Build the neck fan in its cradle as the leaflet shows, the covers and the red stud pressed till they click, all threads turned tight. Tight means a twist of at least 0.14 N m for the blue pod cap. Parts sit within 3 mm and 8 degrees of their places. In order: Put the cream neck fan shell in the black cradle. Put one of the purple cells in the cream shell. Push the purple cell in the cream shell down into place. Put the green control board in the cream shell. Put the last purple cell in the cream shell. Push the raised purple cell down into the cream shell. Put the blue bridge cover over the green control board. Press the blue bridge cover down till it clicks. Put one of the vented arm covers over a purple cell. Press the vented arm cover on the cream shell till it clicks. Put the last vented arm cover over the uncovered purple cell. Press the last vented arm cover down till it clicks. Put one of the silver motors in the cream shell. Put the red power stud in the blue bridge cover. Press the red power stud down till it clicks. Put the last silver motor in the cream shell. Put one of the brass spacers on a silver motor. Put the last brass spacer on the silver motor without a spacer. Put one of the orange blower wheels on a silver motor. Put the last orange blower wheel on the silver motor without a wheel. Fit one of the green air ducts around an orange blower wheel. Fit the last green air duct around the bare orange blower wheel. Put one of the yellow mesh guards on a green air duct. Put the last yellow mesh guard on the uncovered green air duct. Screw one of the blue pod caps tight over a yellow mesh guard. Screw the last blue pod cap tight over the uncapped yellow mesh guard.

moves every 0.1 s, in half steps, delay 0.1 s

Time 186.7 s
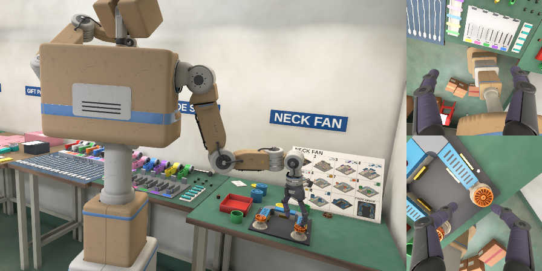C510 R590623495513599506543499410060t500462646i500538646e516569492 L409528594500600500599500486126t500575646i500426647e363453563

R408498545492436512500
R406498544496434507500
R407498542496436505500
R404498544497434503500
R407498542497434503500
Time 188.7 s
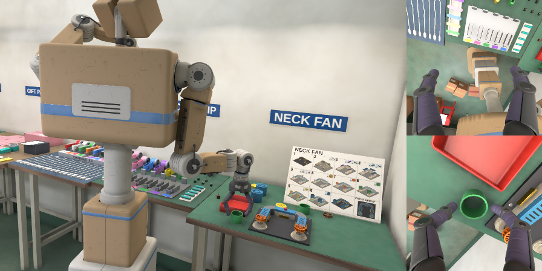C510 R541633519499600500599501511061t500461646i500538646e486571481 L409528594500600500599500486126t500575646i500426647e363453563

hold
Rt500505500i500495500
hold
Rt500505500i500495500
R499498498t500505500i500495500
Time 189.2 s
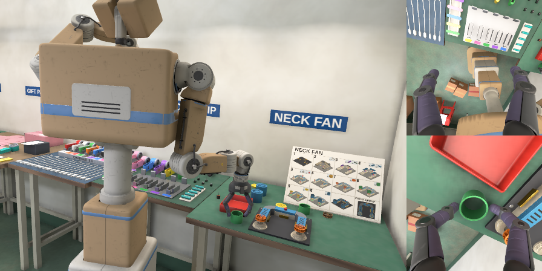C510 R541634520500600500599500511053t500465646i500535647e486571481 L409528594500600500599500486126t500575646i500426647e363453563

Rt500502500i500497500
Rt500506499i500492499
Rt500510498i500486497
Rt500512497i500483496
hold
Rt500512497i500483496
Rt500511497i500484496
Rt500510498
Ri500485497
R499494498
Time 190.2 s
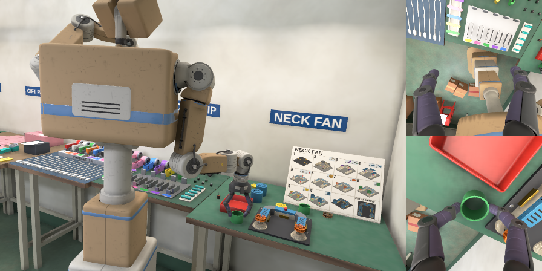C510 R541634519500600500599500511045t500470646i500531646e486571481 L409528594500600500599500486126t500575646i500426647e363453563

R499484498
R499470498
R505450495
R518434488t500509498i500486497
R546430476
